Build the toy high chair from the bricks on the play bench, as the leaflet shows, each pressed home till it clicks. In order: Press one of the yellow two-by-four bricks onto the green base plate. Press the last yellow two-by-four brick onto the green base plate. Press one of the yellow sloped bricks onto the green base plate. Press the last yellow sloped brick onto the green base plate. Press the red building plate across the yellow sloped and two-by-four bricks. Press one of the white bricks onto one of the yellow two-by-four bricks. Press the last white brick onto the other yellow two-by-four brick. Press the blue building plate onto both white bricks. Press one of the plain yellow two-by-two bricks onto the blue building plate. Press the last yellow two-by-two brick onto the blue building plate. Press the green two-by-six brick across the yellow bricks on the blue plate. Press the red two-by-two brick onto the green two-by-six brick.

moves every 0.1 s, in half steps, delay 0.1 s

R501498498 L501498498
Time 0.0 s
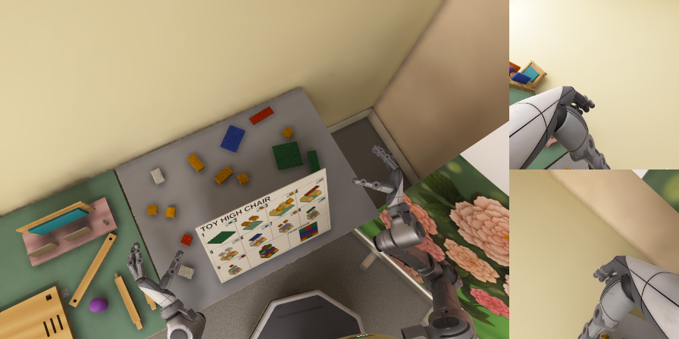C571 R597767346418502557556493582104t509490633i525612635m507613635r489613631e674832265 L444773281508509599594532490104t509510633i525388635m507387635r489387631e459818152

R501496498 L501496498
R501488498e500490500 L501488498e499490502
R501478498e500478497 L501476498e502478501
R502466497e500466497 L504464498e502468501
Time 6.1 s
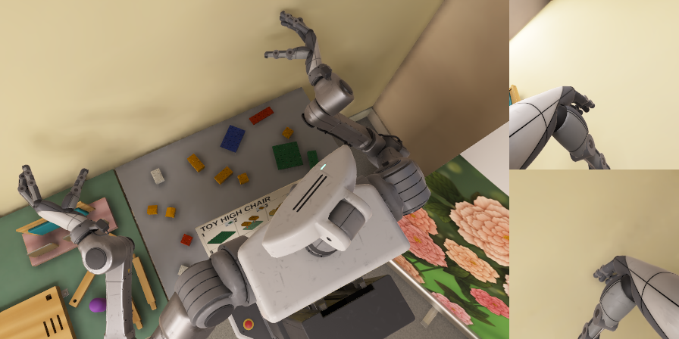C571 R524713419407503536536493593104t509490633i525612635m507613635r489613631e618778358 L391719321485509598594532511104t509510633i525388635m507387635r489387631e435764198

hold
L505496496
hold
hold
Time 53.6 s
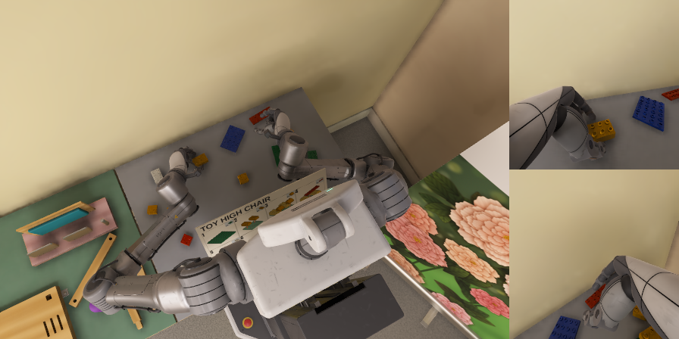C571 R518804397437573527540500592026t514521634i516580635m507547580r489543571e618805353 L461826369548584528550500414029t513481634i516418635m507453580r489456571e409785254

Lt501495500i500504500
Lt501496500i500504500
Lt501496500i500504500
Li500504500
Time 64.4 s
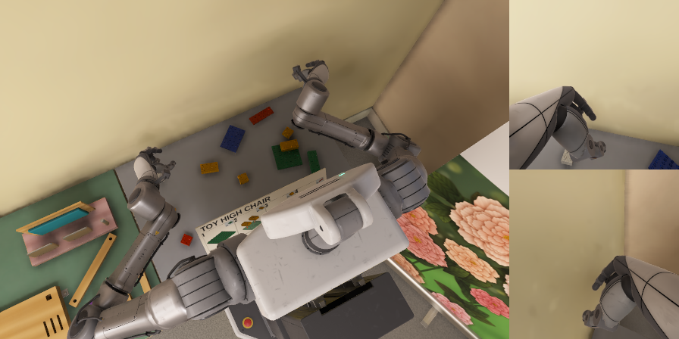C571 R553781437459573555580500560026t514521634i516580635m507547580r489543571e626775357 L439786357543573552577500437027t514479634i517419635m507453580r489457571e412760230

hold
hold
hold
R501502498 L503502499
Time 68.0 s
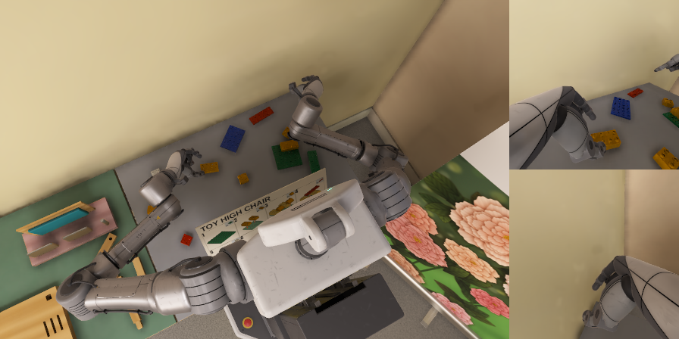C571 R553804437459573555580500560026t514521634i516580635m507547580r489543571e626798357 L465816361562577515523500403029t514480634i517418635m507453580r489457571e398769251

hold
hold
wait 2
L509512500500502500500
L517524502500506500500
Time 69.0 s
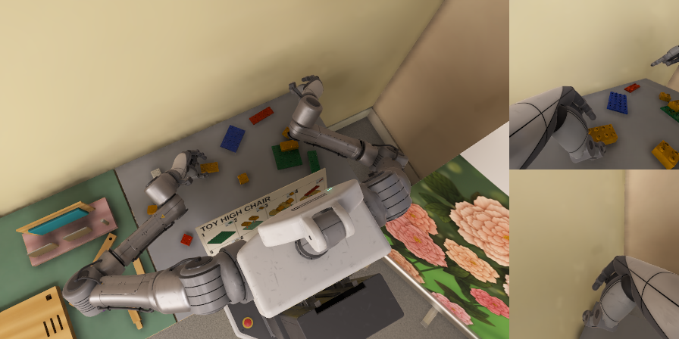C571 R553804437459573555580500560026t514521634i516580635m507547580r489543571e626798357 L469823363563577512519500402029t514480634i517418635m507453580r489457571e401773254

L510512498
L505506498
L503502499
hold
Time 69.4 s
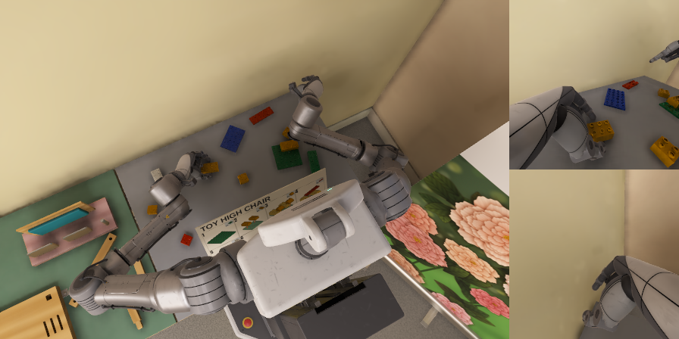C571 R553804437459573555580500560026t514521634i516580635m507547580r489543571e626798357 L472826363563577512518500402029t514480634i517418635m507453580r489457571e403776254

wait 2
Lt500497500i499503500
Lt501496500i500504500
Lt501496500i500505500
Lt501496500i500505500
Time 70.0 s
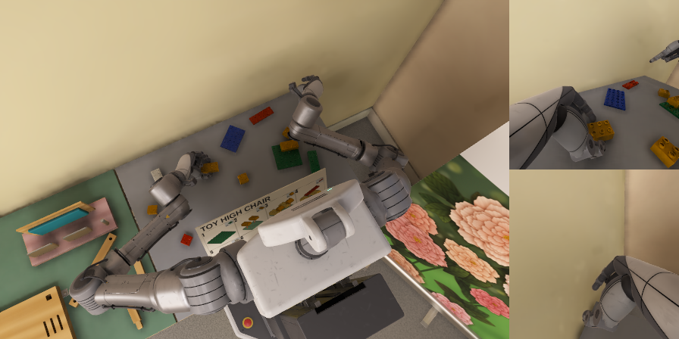C571 R553804437459573555580500560026t514521634i516580635m507547580r489543571e626798357 L472826363563577512518500402024t514477634i516421635m507453580r489457571e403777254

Li500505500
Lt501497500i500505500
Li500505500
Lt501497501i500505500
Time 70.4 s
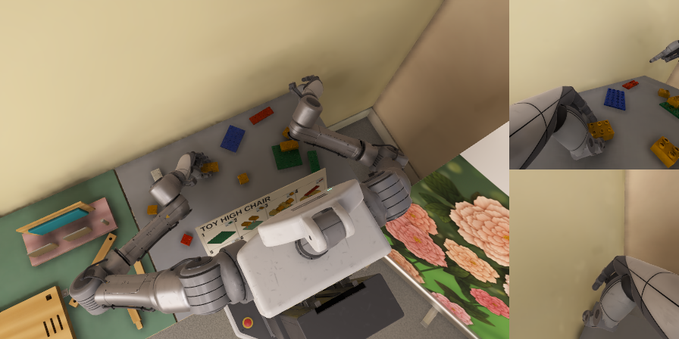C571 R553804437459573555580500560026t514521634i516580635m507547580r489543571e626798357 L472826363563577512518500402018t515474634i517427636m507453580r489457571e403777254

Lt499500500i500501499
Lt501485496i502515495m500500499r500499499
Lt503470490i505528489m500500496r500500497
Lt504461484i506536483r500500497
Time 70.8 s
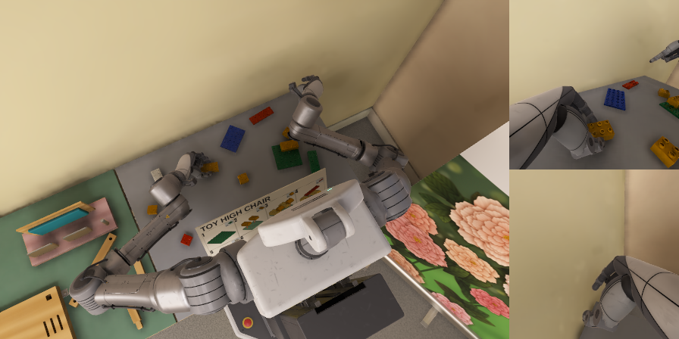C571 R553804437459573555580500560026t514521634i516580635m507547580r489543571e626798357 L472826363563577512518500402015t515472634i517430635m507453579r489456570e403777254

Lt504463485i505536483m500500497r500500497
Lt504463485i503536483m500500497r500500497
Lt504463485m500500497r500500497
Lt505463484m500500497r500499497
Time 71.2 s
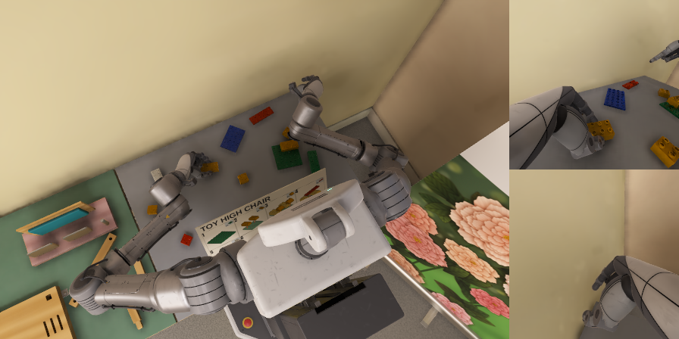C571 R553804437459573555580500560026t514521634i516580635m507547580r489543571e626798357 L472826363563577512518500402013t515471634i518430635m507453574r489457566e403777254

Lt505463484m500500497r500499497
L498486499t505463485m500500497r500499497
L496462500500498500500t505464485m500500497
L482442500500490500500t505463485m500499497r500499498
L465432503500476496500t505463484
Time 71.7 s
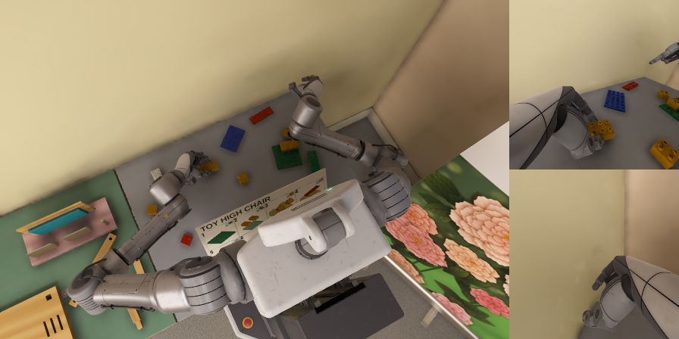C571 R553804437459573555580500560026t514521634i516580635m507547580r489543571e626798357 L471823363563577512519500402013t515471634i518430635m507453570r489455562e402775254

L450432502501468494500t505463484r500498499
L442438504504466493500t505463485
L446450504503472495500t505463485
L457460505502484496500t505463485e487478489
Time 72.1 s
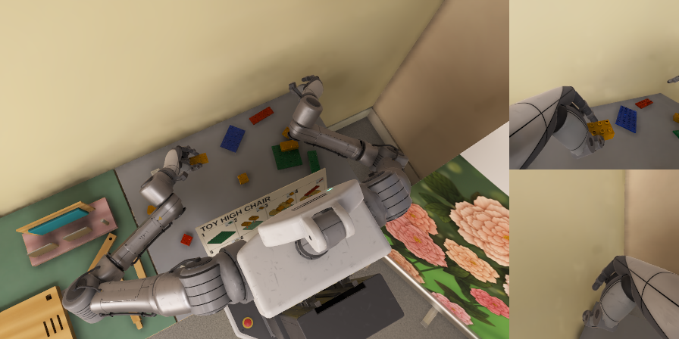C571 R553804437459573555580500560026t514521634i516580635m507547580r489543571e626798357 L461809364562574525538500408014t515470634i518430635m507452568r489453560e401773248

L472474506t505463484
L487488503t505463484
Lt505463485
Lt505463485
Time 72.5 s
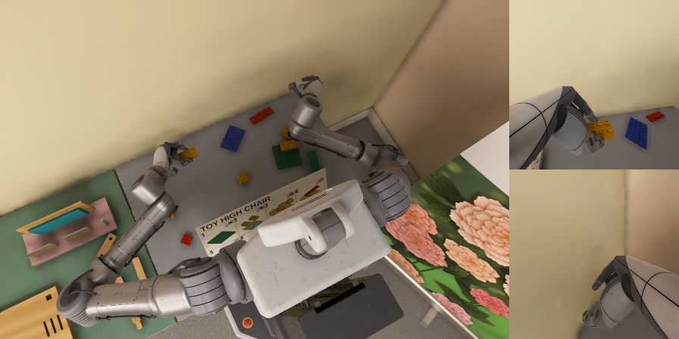C571 R553804437459573555580500560026t514521634i516580635m507547580r489543571e626798357 L455804366561573530544500410014t515471634i518430635m507452568r489453560e399769246

Lt505463485
R503494499 L503494499t505463484
R503484499e497484501 L501482498t505463484e501484503
R501468498e497466501 L501466498t505463485e501468503
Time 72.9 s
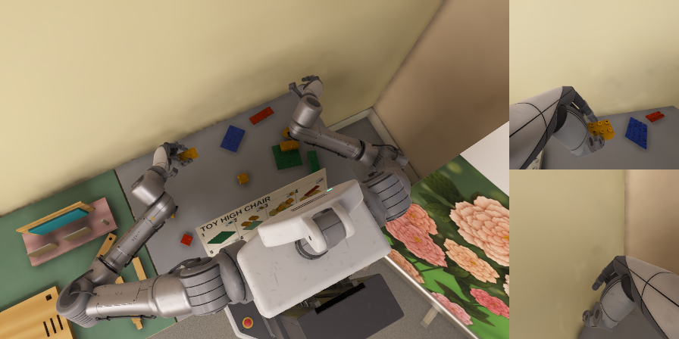C571 R553803437459573555580500560026t514521634i516580635m507547580r489543571e626798358 L455803366561573530544500410014t515471634i518430635m507452568r489453560e399769246

R501452498e496456503 L501452498t505463485e500456504
R502446496e496456504 L503448499t505463485e497452505
R501448498e496456504 L501450498t505463484e497452505
R500454500e496458503 L501454498t505463484e498456504
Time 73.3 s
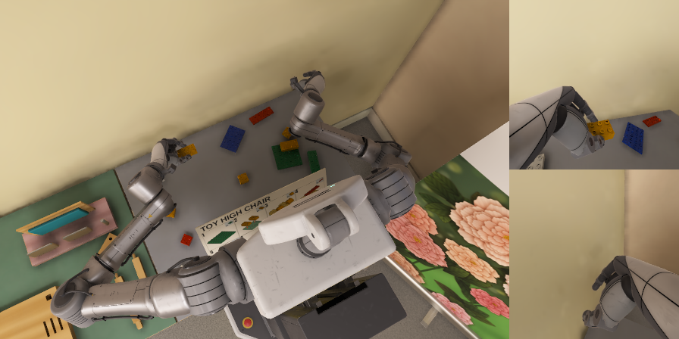C571 R553795437459573555580500560026t514521634i516580635m507547580r489543571e626790358 L455794366561573530544500410014t515471634i518430635m507452568r489453560e399761246

R500458500e496458503 L501456498t505463485e501458503
R501458498e497458501 L501456498t505463485e501460503
R504458497e499458502 L501458498t505463484e501460503
R504464497e500460500 L503466499t505463484e501464503
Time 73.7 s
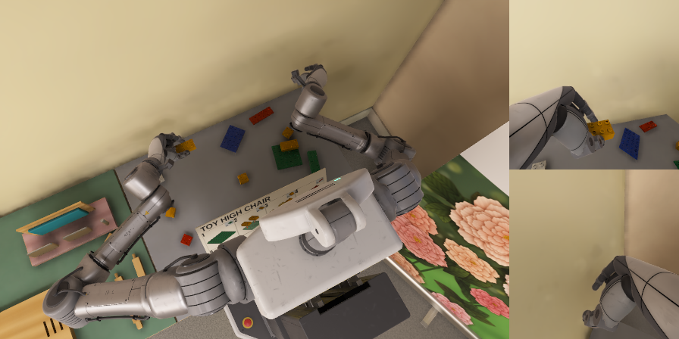C571 R553785437459573555580500560026t514521634i516580635m507547580r489543571e626781358 L455785366561573530544500410014t515471634i518430635m507452568r489453560e399752246

R501478498e499468497 L503480499t505463484e504474502
Lt505463484
L501498498t505463484
Lt505463485
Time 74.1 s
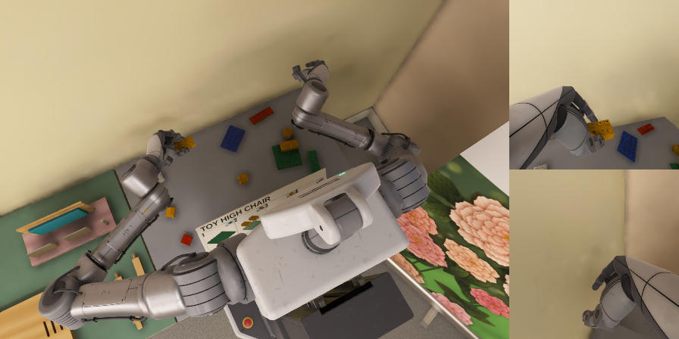C571 R553781437459573555580500560026t514521634i516580635m507547580r489543571e626775357 L455781366561573530544500410014t515470633i518430635m507452568r489453560e399746246

Lt505463485
Lt506463484
L506506496t506463484
L516522495t506463484
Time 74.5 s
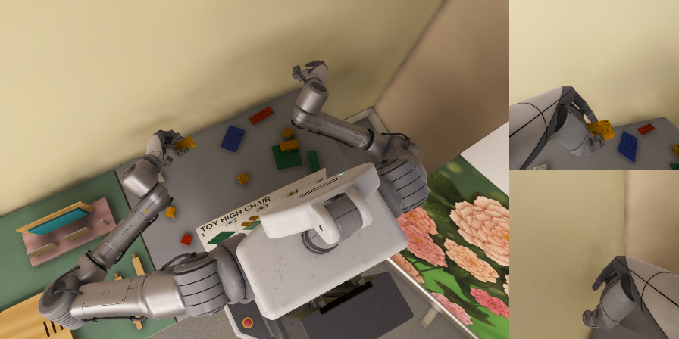C571 R553781437459573555580500560026t514521634i516580635m507547580r489543571e626775357 L455781366561573530544500410014t515470634i518430635m507452568r489453560e399746246

L525546495499502502500t506463484
L532564494498506504500t506463484
L539578493496510503500t506463484
L541584494495514502500t506463484
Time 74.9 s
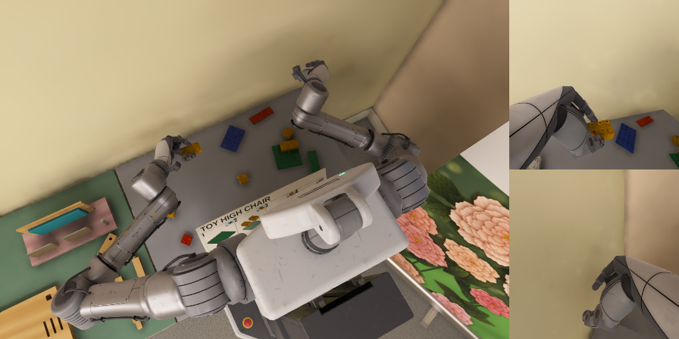C571 R553781437459573555580500560026t514521634i516580635m507547580r489543571e626775357 L460792365561574528542499409014t515470633i518430635m507452568r489453560e403753246

L541586494494516504500t506463484e517526524
L538586495496516504500t506463484e516524526
L532580494496514504500t506463484
L528572494496510503500t506463484
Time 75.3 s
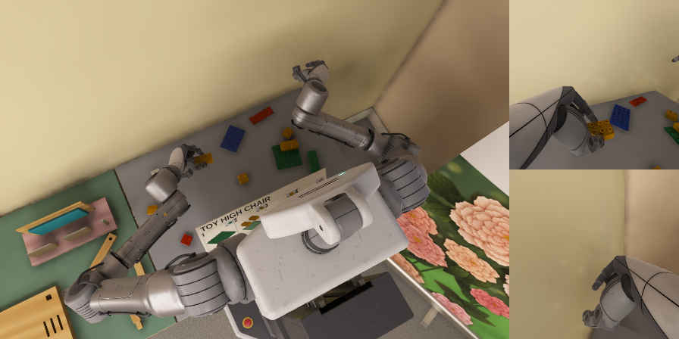C571 R553781437459573555580500560026t514521634i516580635m507547580r489543571e626775357 L468810364562576518531497405014t515470633i518430635m507452568r489453560e408760250

L518560496498506504500t506463484
L511546496t506463484
L504530497t506463484
L501522498500500500500t506463484
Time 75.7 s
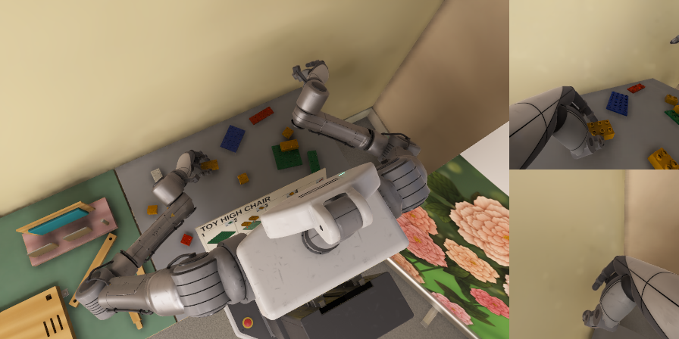C571 R553781437459573555580500560026t514521634i516580635m507547580r489543571e626775357 L472822363561578514528496404014t515470633i518430635m507452568r489453560e412765252

L501516498t506463484
L501510498t506463484
L501504498t506463484
L501502498t506463484
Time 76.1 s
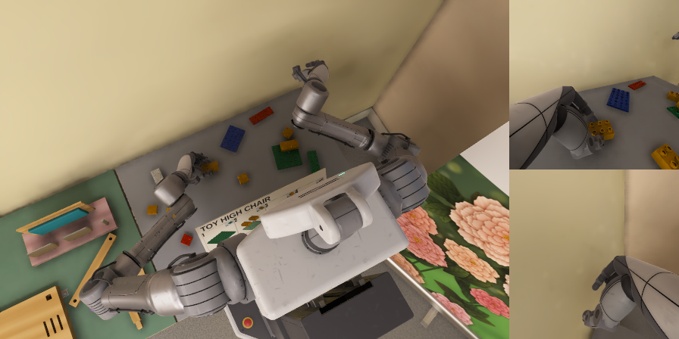C571 R553781437459573555580500560026t514521634i516580635m507547580r489543571e626775357 L472826363561578514527496404014t515470633i518430635m507452568r489453560e414767252

Lt506463484
Lt506463484
Lt506463484
Lt506463484
Lt506464485i505535484
Lt503482495i502518495
Lt500501500i500501500
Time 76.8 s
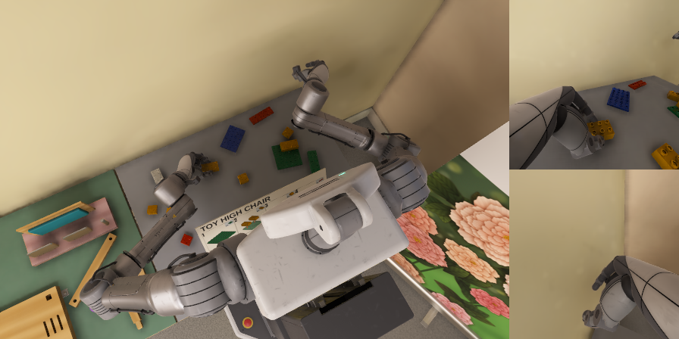C571 R553781437459573555580500560026t514521634i516580635m507547580r489543571e626775357 L472826363561578514527496404014t515470634i518429635m507452568r489453560e414767252

Li500500499
Li500500499
Lt500499500i500499500
Lt500500499
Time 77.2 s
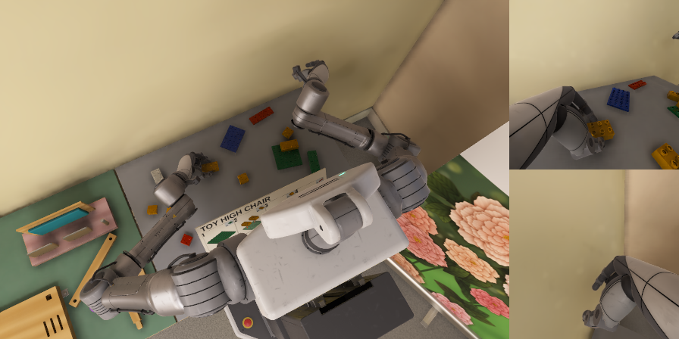C571 R553781437459573555580500560026t514521634i516580635m507547580r489543571e626775357 L472826363561578514527496404017t515473634i517427635m507452568r489453560e414767252

Lt499505499i500495500m500500501r500501501
Lt499509500i500491500m500501506r500502505
Lt499506501i499493500m500502508r500503507
Li499498500m500501508r500502507
